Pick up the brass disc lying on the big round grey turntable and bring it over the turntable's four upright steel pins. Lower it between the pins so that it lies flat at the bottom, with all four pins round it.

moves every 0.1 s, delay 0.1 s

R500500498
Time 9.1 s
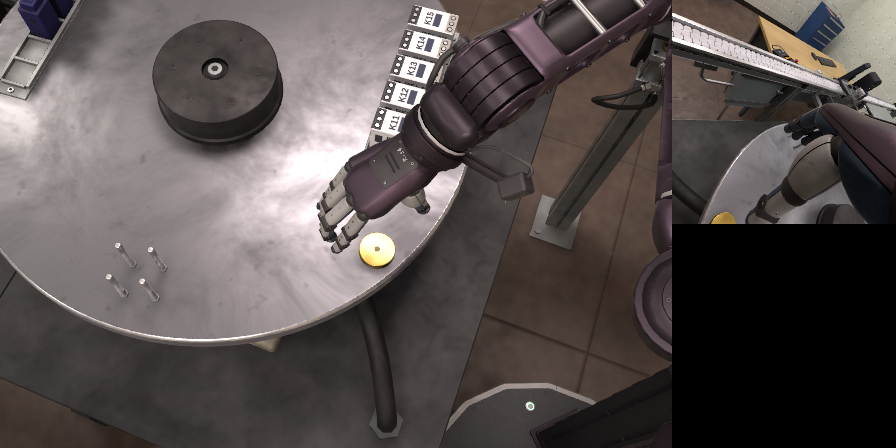C566 R512662324500600500409500459081t513490603i518589604m503590605r489590602l476588586e589621370

hold
Ri501500500r500491501l500498501
Rm501500500r500464495l502480506
Ri502500500m502500500r502446473l505455497
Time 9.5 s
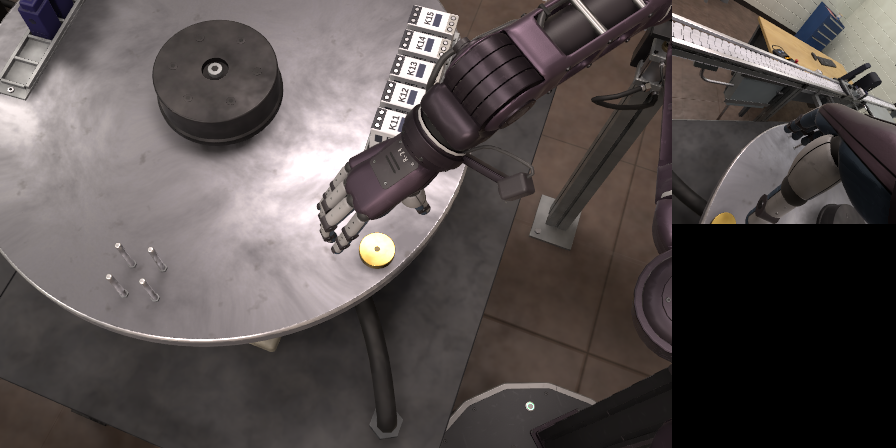C566 R512662324500600500409500459081t513490603i518589604m503590605r489588602l476587586e590621370

Rr502456456l506448473
Rl504466460
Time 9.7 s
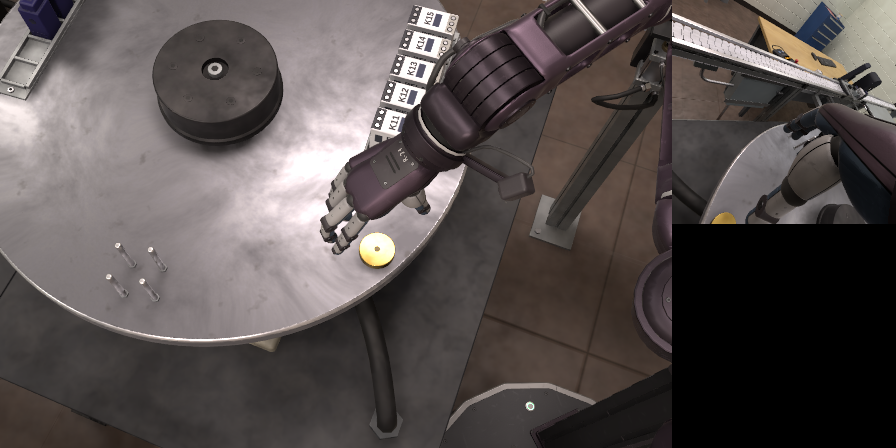C566 R512662324500600500409500459081t513490603i519589604m504590605r489554597l478566591e590621370

hold
Rl500500488
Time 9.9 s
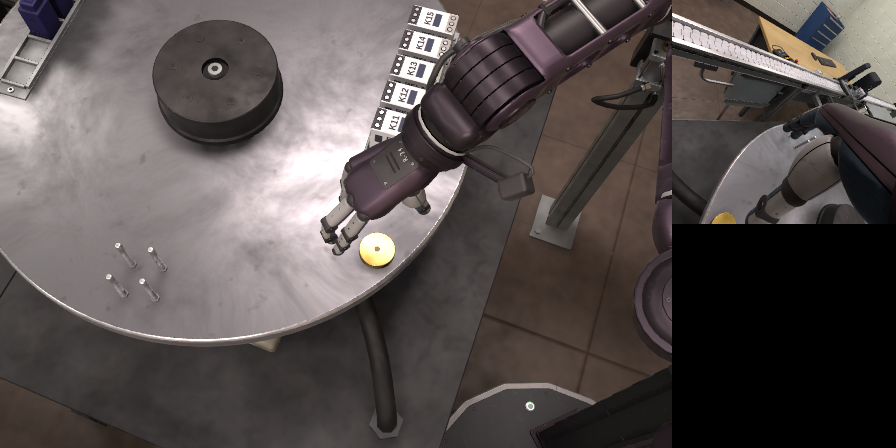C566 R512662324500600500409500459081t513490603i520589604m505590605r491533564l482532565e590621370

Rr500500498l501500498
R500501501499501500500r500500498l501500498
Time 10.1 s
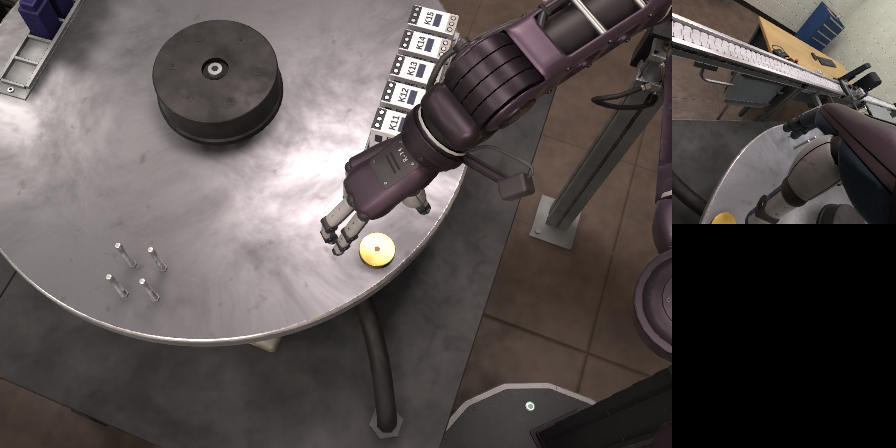C566 R512662324500600500409500459081t513489603i520589604m505590605r491533559l482532553e590621370

R500503503497503499500
R501506507494506498500r500500498
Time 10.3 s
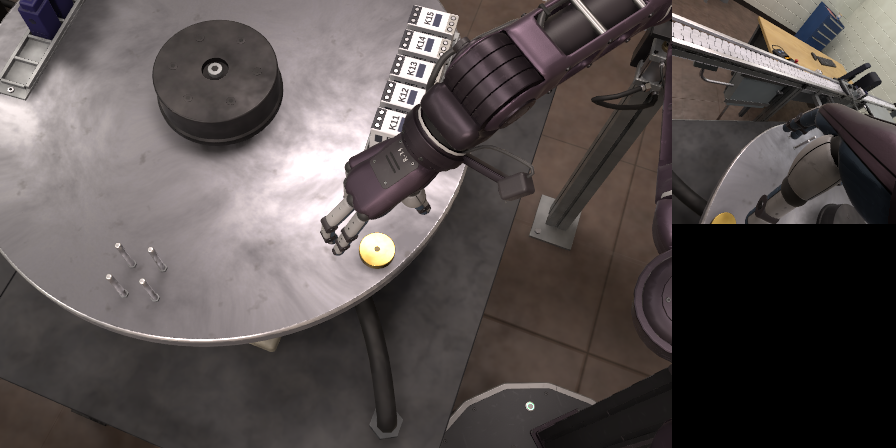C566 R512663325500600499409500459081t513489603i520589604m505590605r491533558l483532552e590621370

R502509511491509498500l500500499
R504511514488512498500
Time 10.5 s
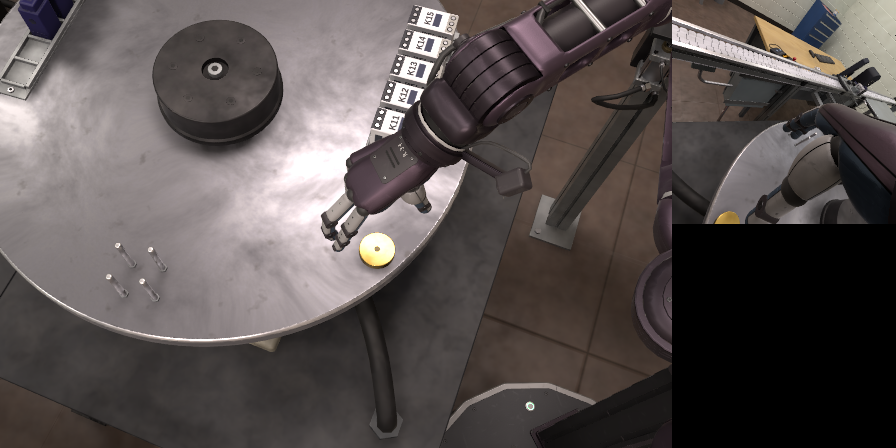C566 R512664326501600495407499463081t513489603i520589604m505590605r491533557l483532551e591621370

R505513515487513498500r500501499
R504515515487513498500
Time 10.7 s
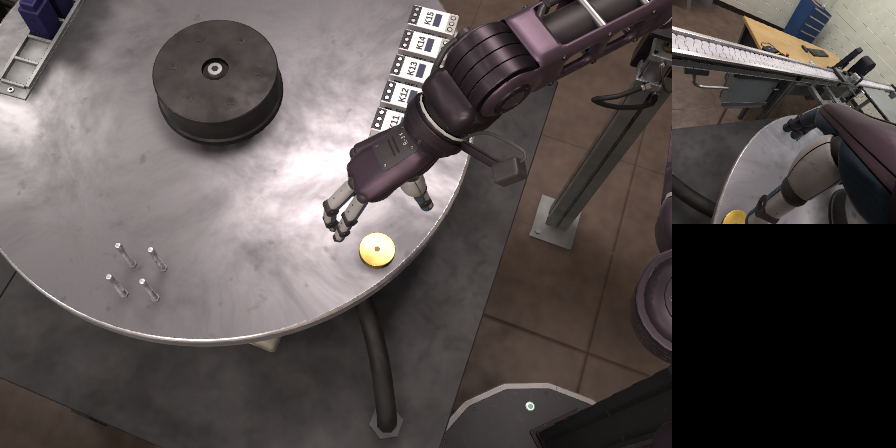C566 R513666329502599487404498471081t513489603i520589604m505590605r491533557l482532550e595623370

R504516515486513499500
R504516514486513500500
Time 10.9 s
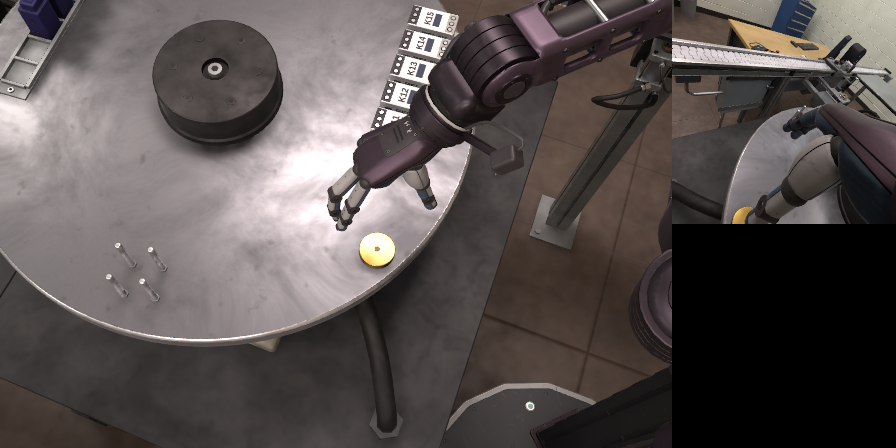C566 R514669332502597477402497480081t513489603i520589604m505590605r491534556l482532550e599625369

R504516513486513500500
R504517512487513501500
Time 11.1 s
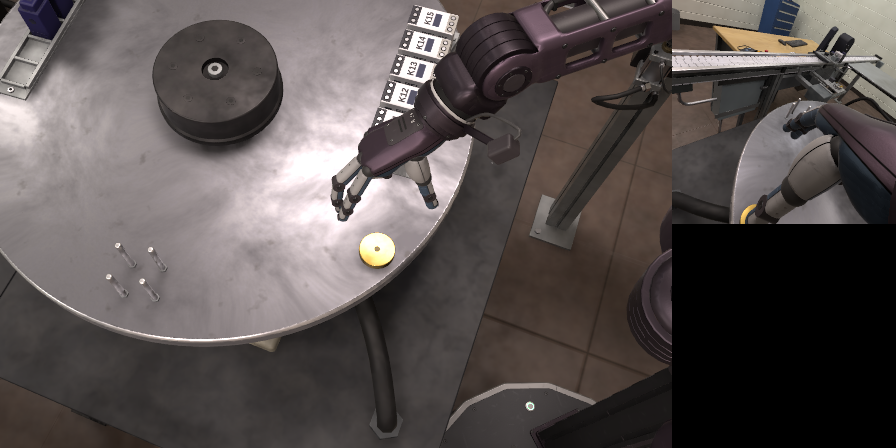C566 R515672335499594467401496490081t513489603i520589604m505590605r492534556l482532550e603628369

R504517511487513501500
R504518511486513502500
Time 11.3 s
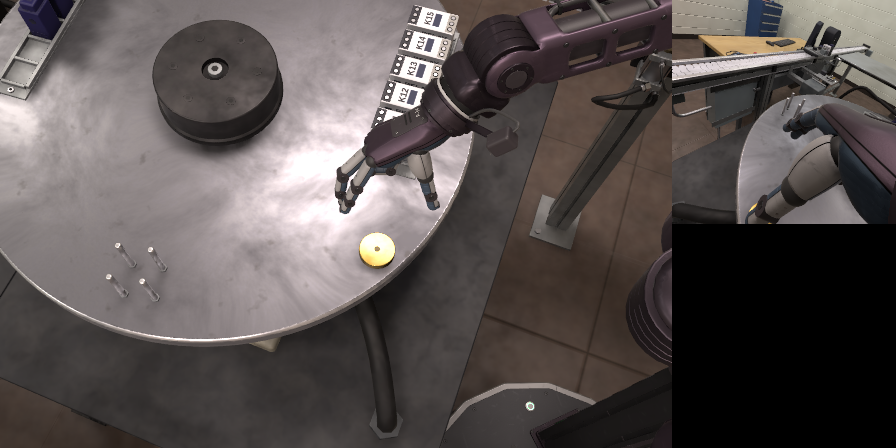C566 R516676338495591458400495499081t513489603i520589604m505590605r492534556l482532550e606631368

R503519510486513503500
R503519508487512504500e511511495
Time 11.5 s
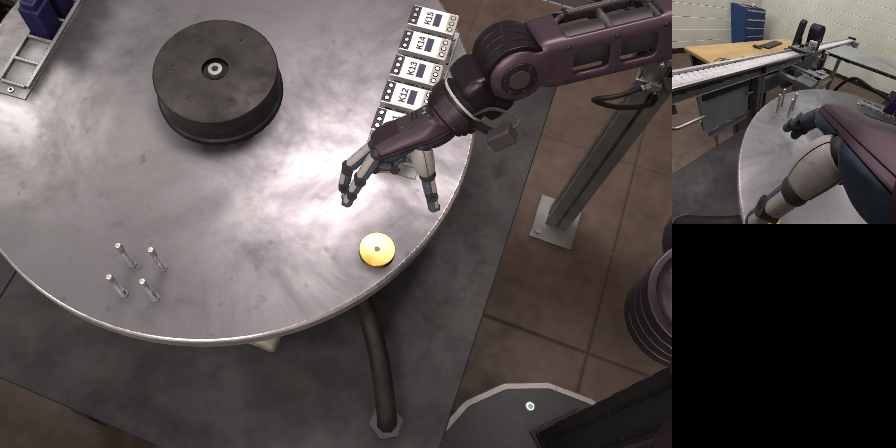C566 R516679340490586449401494509081t513489603i520589604m505590605r492534556l482532550e610636367

R503517507488511504500e507494496
R503515506490510503500e501486498
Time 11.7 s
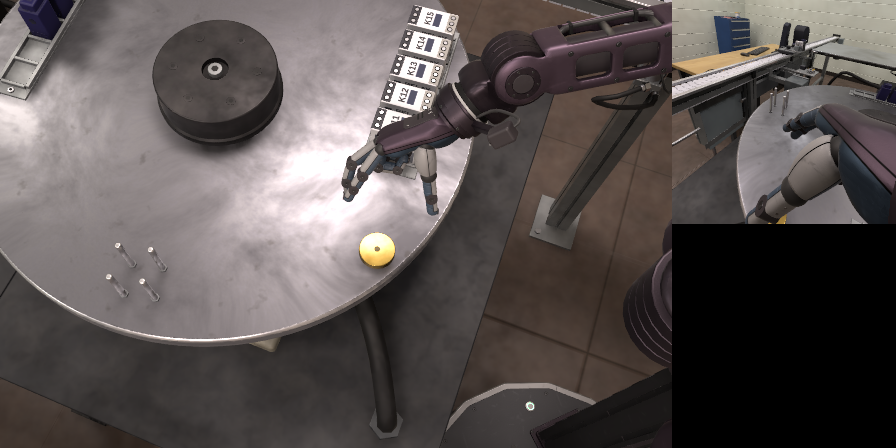C566 R517683342483580442402493519081t513489603i520589604m505590605r492534556l482532550e613639366

R502511505494508502500e499490499
R501506502497504502500e499496500
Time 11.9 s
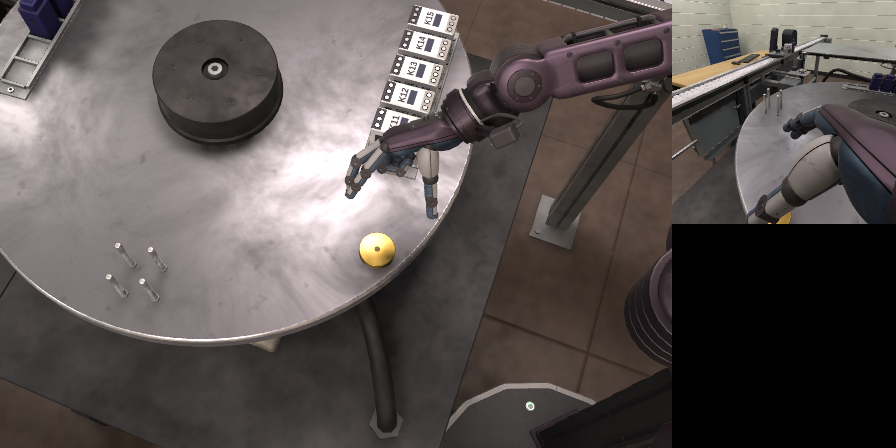C566 R517686343477575438404492526081t513489603i520589604m505590605r492534556l482532550e613636365

R500503500499502501500
hold
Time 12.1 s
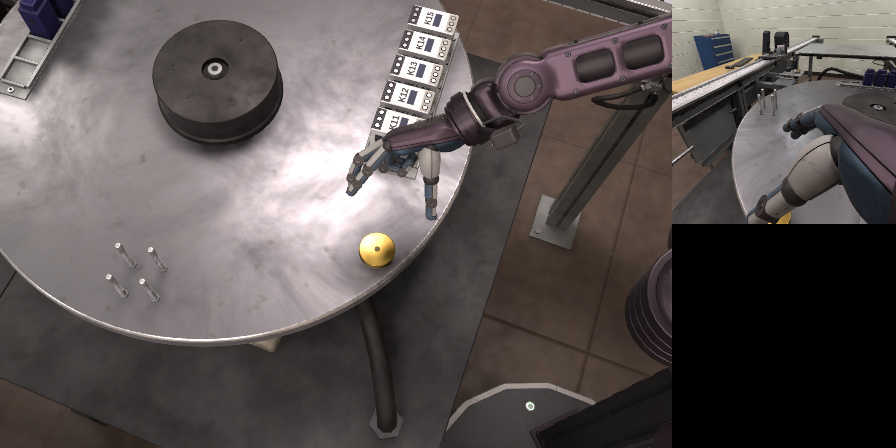C566 R518688344474573436405491530081t513489603i520589604m505590605r492534556l482532550e613635365

hold
hold
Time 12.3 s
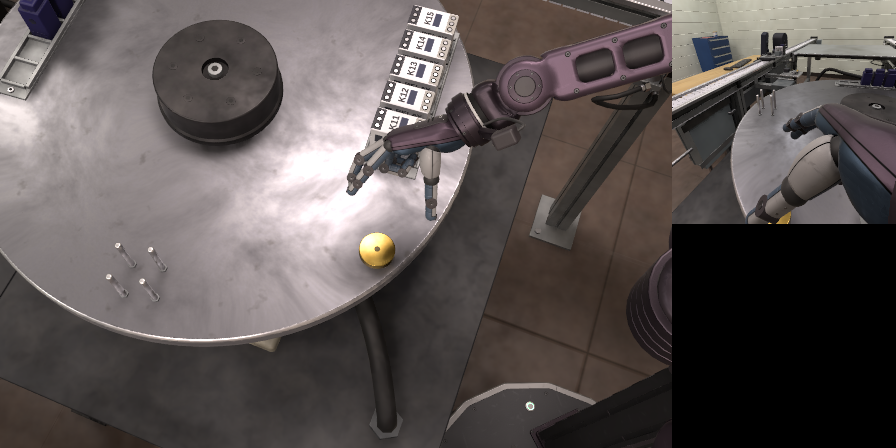C566 R518688344473572436405491531081t513489603i520589604m505590605r492534556l482532550e613634365

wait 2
R499499497
hold
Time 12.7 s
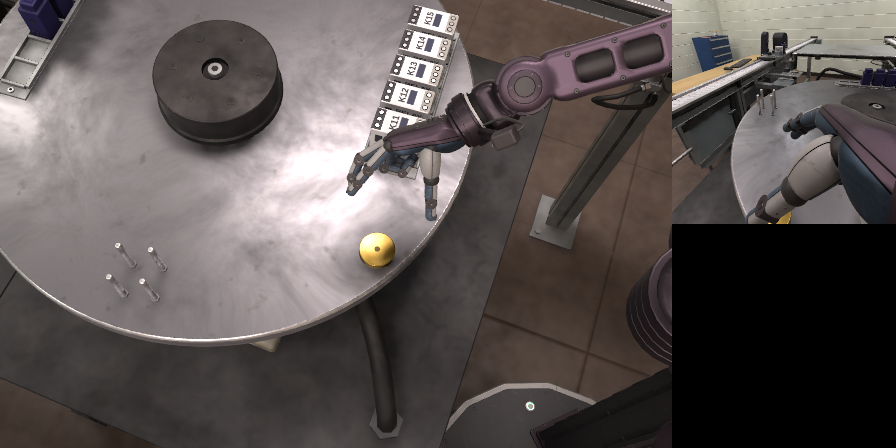C566 R518688344473572437405491531081t513489603i520589604m505590605r492534556l482532550e613634365

hold
hold
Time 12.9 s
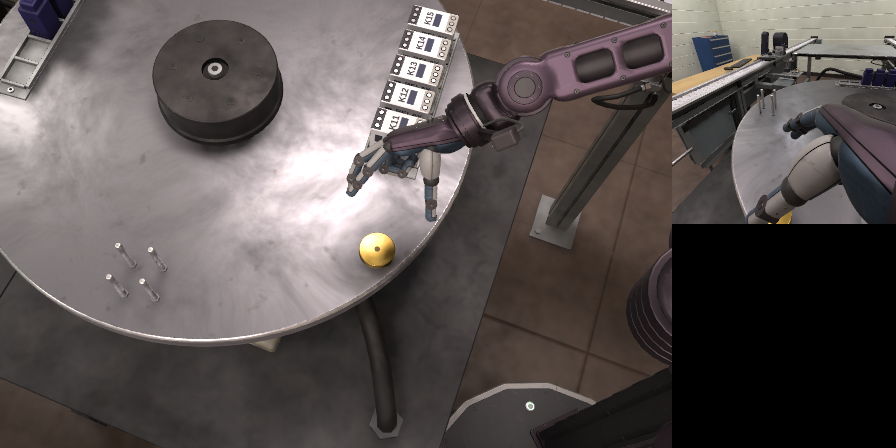C566 R517688344473572437405491531081t513489603i520589604m505590605r492534556l482532550e613634365

R499500498e501504500
R499504498e501508500
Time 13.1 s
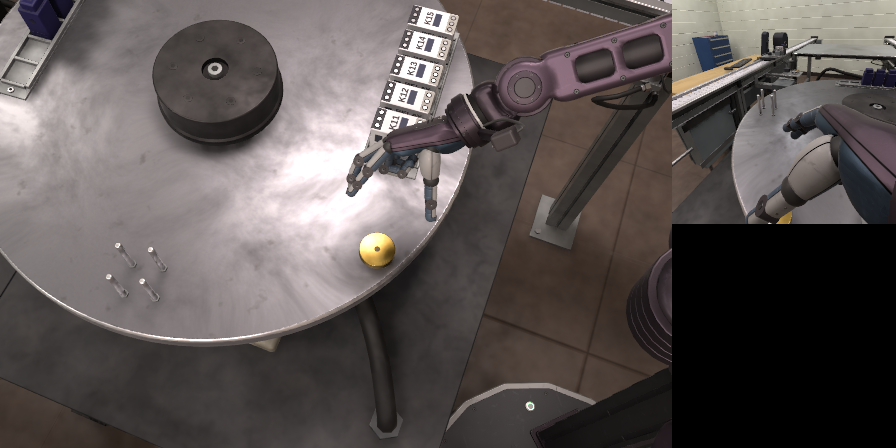C566 R517688344473572437405491531081t513489603i520589604m505590605r492534556l482532550e613634365

R500512498e500514500
R500520499e499519500
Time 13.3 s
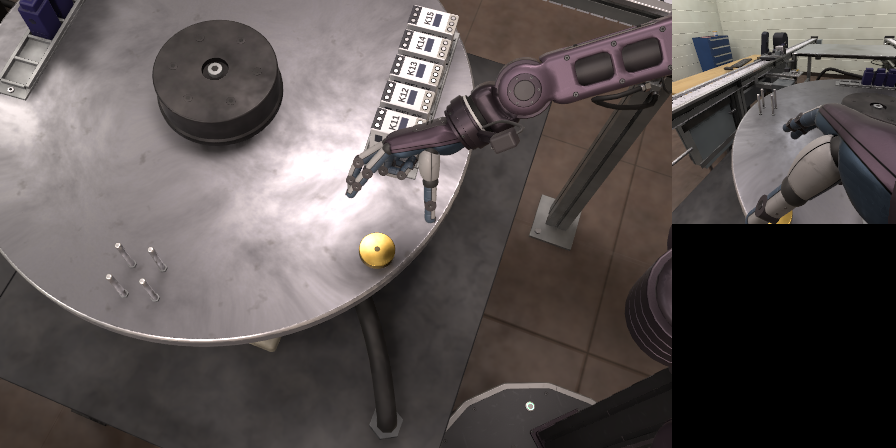C566 R517689344473572437405491531081t513489603i520589604m505590605r492534556l482532550e613635365

R499524499e499524501
R499523499e499523501
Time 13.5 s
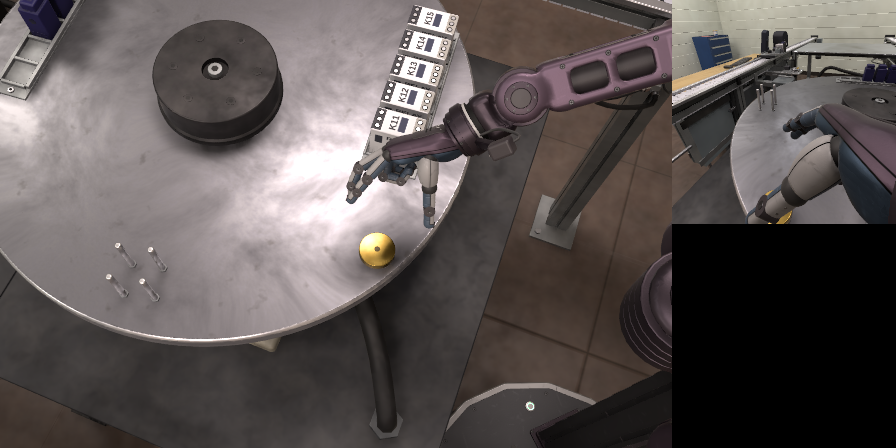C566 R517694344473572436405491531081t513489603i520589604m505590605r492534556l482532550e613639365

R500517498e500519500
R500515498e499516499
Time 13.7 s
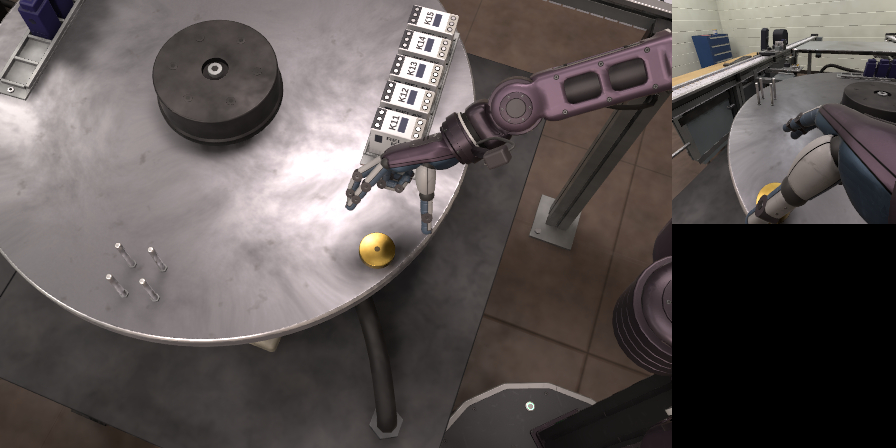C566 R517699344473572436405491531081t513489603i520589604m505590605r492534556l482532550e613644365

R499518498e500519500
R499522499e499524500
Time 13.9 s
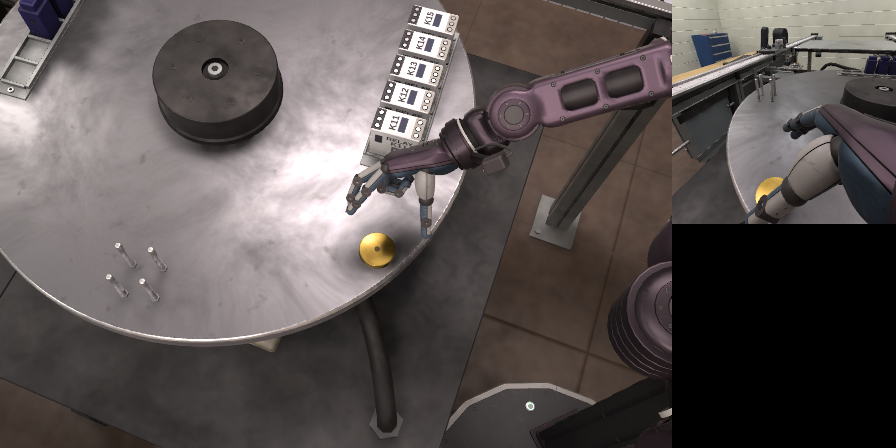C566 R518702344473572437405491531081t513489603i520589604m505590605r492534556l482532550e613647365

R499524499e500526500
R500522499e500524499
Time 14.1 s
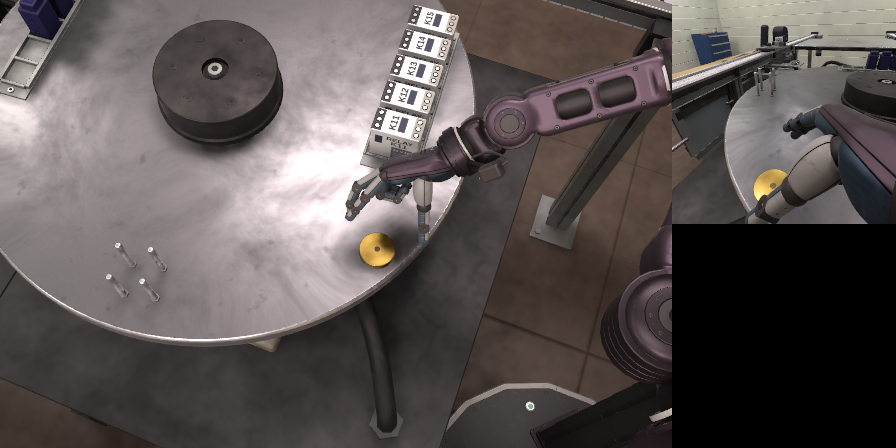C566 R517707344473572436405491531081t513489603i520589604m505590605r492534556l482532550e613651365

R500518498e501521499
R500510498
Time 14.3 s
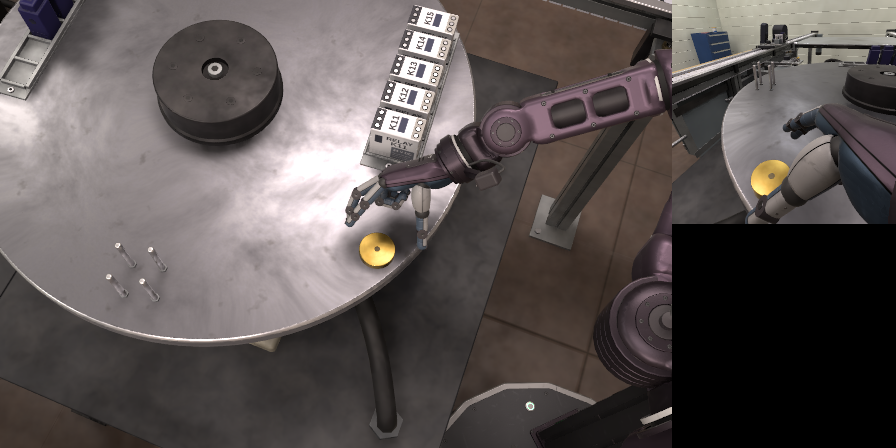C566 R517711344473572436405491531081t513489603i520589604m505590605r492534556l482532550e613656365

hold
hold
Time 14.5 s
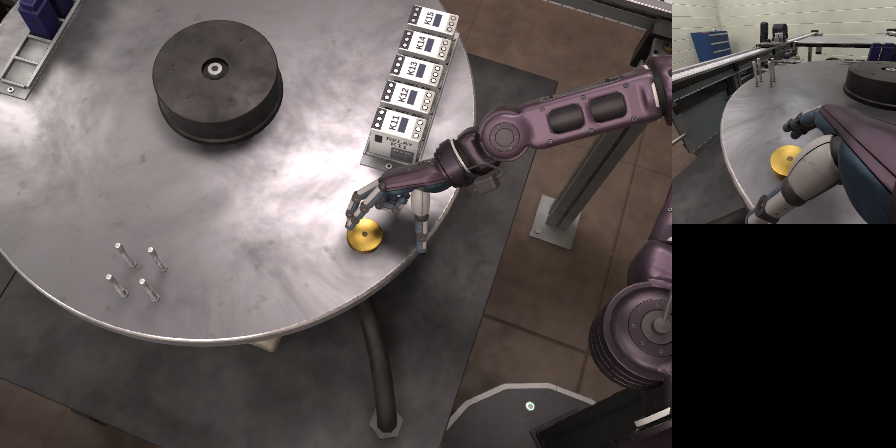C566 R517713344473572437405491531081t513489603i520589604m505590605r492534556l482532550e613659365

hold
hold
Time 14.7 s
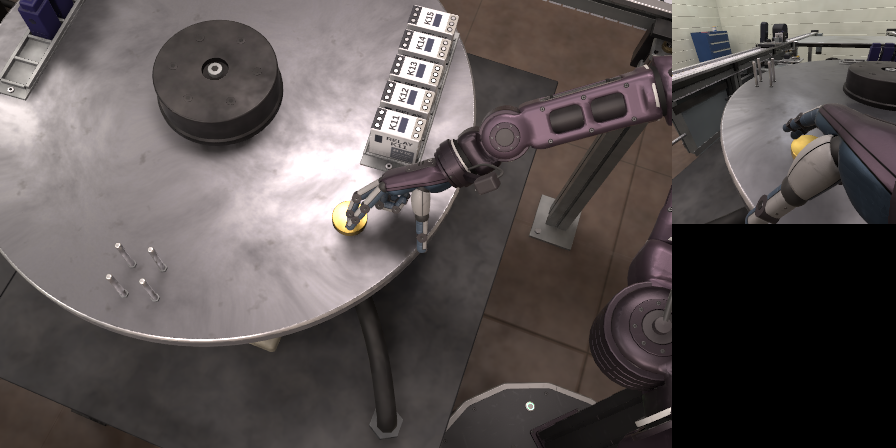C566 R518713344473572437405491531081t513489603i520589604m505590605r492534556l482532550e613659365

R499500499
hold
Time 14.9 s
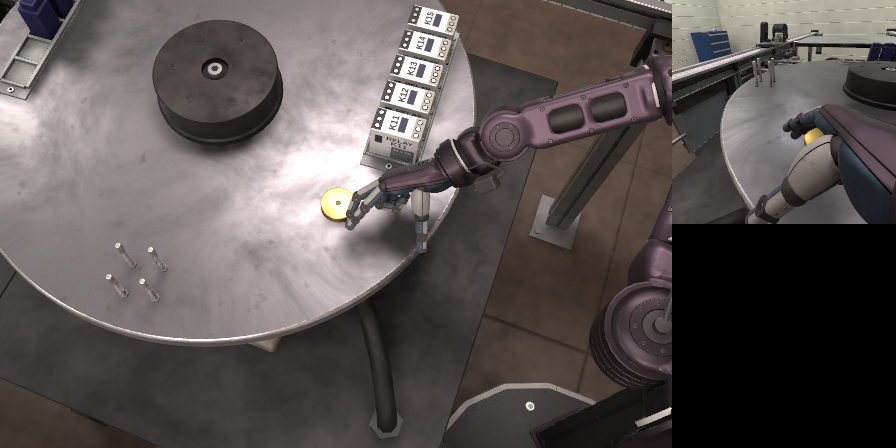C566 R518713344473572437405491531081t513489603i520589604m505590605r492534556l482532550e613659365

hold
R497500501502501499500
R493500505504502498500
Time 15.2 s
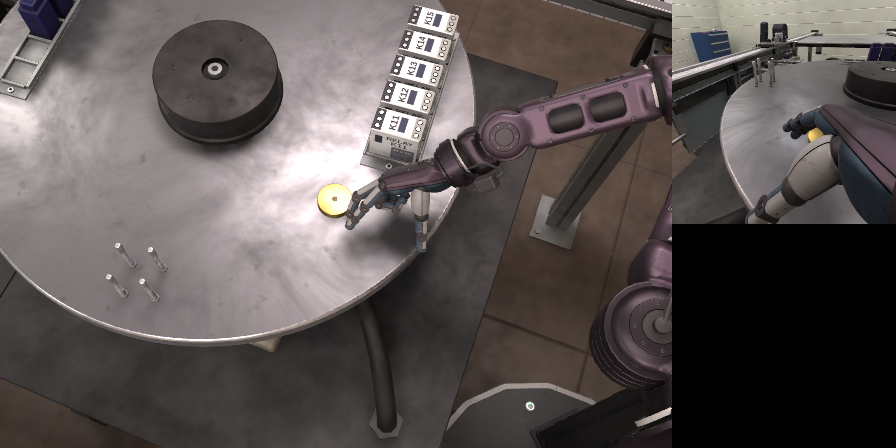C566 R517713344473572437405491531081t513489603i520589604m505590605r492534556l482532550e613659365

R486499511508503496500
R481499516511504494500
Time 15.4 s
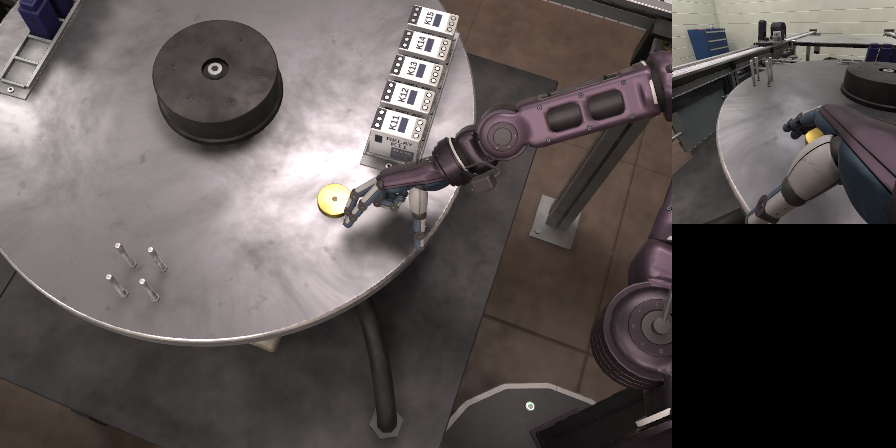C566 R516713345473574439405492532081t513489603i520589604m505590605r492534556l482532550e611657366

R477499519513505493500
R475498521514506493500
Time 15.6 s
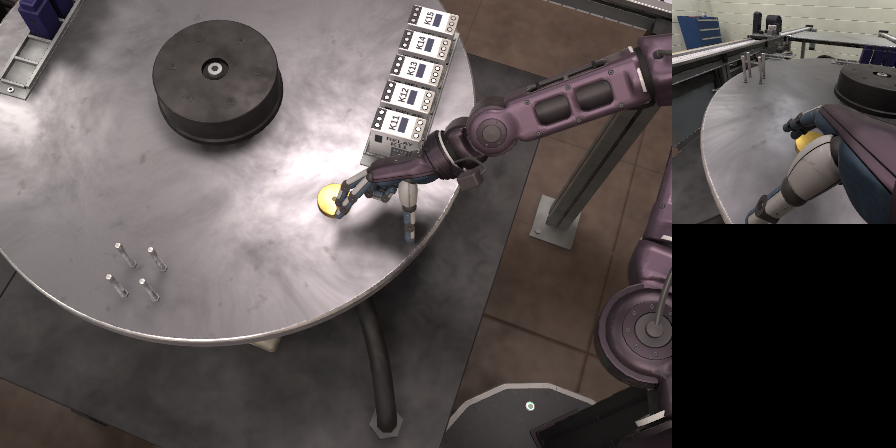C566 R513713349475580445406493533081t513489603i520589604m505590605r492534556l482532550e604649367

R476498520515506492500
R479499517515506492500
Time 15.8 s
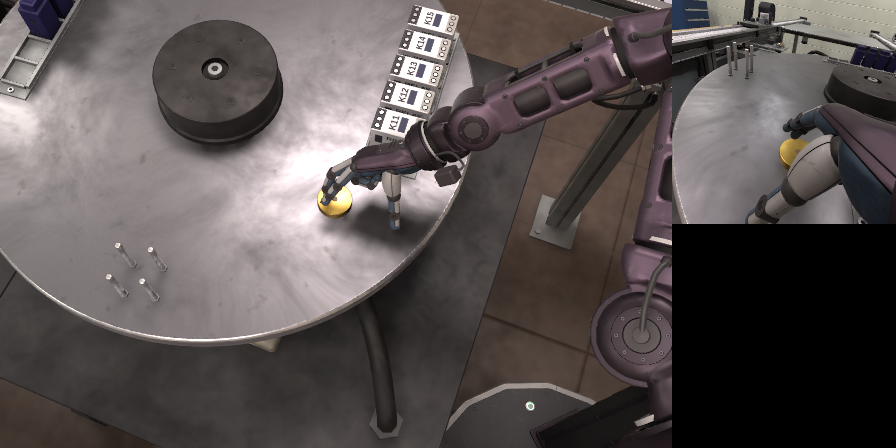C566 R508713354477586454407495537081t513489603i520589604m505590605r492534556l482532550e594638367

R484500511514506492500
R489500507512505493500
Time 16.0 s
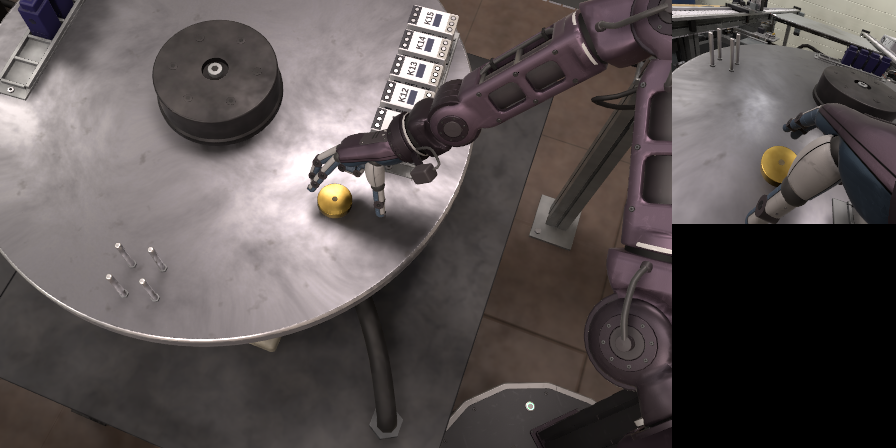C566 R503712358480591465408496540081t513489603i520589604m505590605r492534556l482532550e581628363

R494500503510504494500
R498499501507503496500
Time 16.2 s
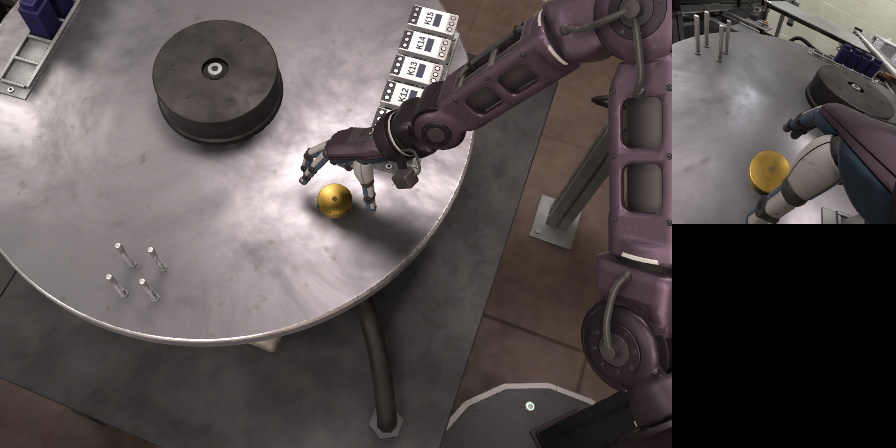C566 R501713360484595473410497543081t513489603i520589604m505590605r492534556l482532550e570620358

R500500499
hold
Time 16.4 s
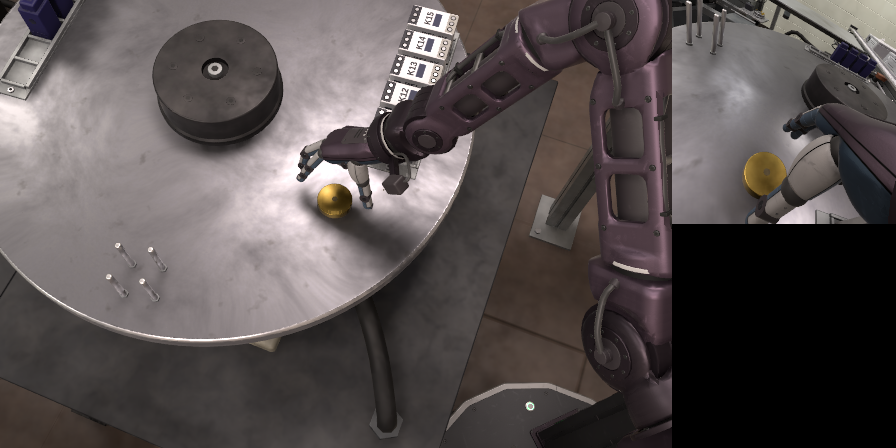C566 R500713360487597479411498545081t513489603i520589604m505590605r492534556l482532550e564616353

hold
hold
